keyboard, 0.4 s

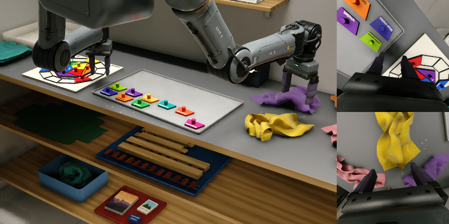R 434 644 1376, 0 100 0, -54 0 84, 94. L -254 700 1680, 0 100 0, -100 0 6, 47. Base. Camera 768, 1 46 89, 100 -2 0

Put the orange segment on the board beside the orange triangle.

L> d62 f1 s72 e13
